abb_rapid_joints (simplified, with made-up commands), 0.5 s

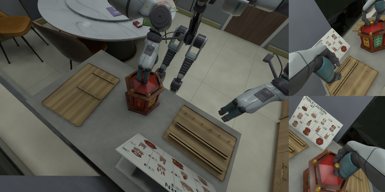R joints 117 33 -106 126 48 -77 94, 604 20 218, 2 -2 -100, 99 13 2, 19, tips 21 38 153, 34 77 155, 8 77 154. L joints 133 90 -116 124 81 -50 12, 567 405 254, 0 -1 -100, -91 42 0, 22, tips 21 -36 153, 33 -79 154, 9 -79 155. Torso joints 498. Base. Camera 970 216 704, -48 -24 -85, -57 81 9
T_ROB_R: MoveAbsJ [117.1,32.9,-106.3,126.1,47.6,-77.5,94.2], v10, fine, tool0;
T_ROB_R: g_MoveTo 18.6;
T_ROB_R: Set_thumb [20.5,38.2,152.8];
T_ROB_R: Set_index [33.7,77.0,154.6];
T_ROB_R: Set_middle [8.5,77.3,154.4];
T_ROB_L: MoveAbsJ [132.5,90.4,-115.9,124.2,81.1,-50.1,11.8], v10, fine, tool0;
T_ROB_L: g_MoveTo 22.5;
T_ROB_L: Set_thumb [21.2,-36.5,153.2];
T_ROB_L: Set_index [33.4,-79.3,154.5];
T_ROB_L: Set_middle [8.9,-79.4,154.7];
Set_torso [497.7];
Set_base [0.0,0.0,0.0];

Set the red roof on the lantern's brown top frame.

T_ROB_R: MoveAbsJ [119.3,35.4,-104.5,127.8,50.8,-78.0,92.1], v80, fine, tool0;
T_ROB_R: g_MoveTo 57.3;
T_ROB_R: Set_thumb [21.3,17.1,152.8];
T_ROB_R: Set_index [33.8,98.5,154.6];
T_ROB_R: Set_middle [9.5,98.4,154.4];
T_ROB_L: MoveAbsJ [132.5,90.4,-115.9,124.3,81.0,-50.2,11.8], v10, fine, tool0;
T_ROB_L: g_MoveTo 22.9;
T_ROB_L: Set_thumb [21.2,-36.2,153.5];
Set_base [0.1,0.1,0.0];
